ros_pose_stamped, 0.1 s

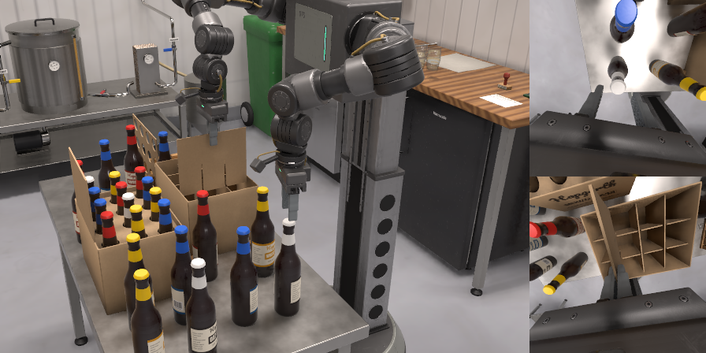R 456 19 336, 0 0 -100, 4 -100 0, 2. L 406 408 298, 0 0 -100, -21 -98 0, 50. Base. Camera 980 1502 988, -38 -81 -44, -91 42 0
right_pose: {position: {x: 0.4560, y: 0.0189, z: 0.3365}, orientation: {x: -1.000, y: -0.022, z: -0.002, w: 0.001}}
right_gripper: {position: 0.0023}
left_pose: {position: {x: 0.4064, y: 0.4083, z: 0.2982}, orientation: {x: 0.994, y: -0.107, z: -0.002, w: 0.001}}
left_gripper: {position: 0.0500}
base: {forward: 0.0000, left: 0.0000, turn_left: 0.000}

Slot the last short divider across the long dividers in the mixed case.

right_pose: {position: {x: 0.4565, y: 0.0186, z: 0.3290}, orientation: {x: -1.000, y: -0.021, z: 0.000, w: 0.001}}
right_gripper: {position: 0.0000}
left_pose: {position: {x: 0.4069, y: 0.4081, z: 0.2981}, orientation: {x: 0.994, y: -0.107, z: -0.003, w: 0.001}}
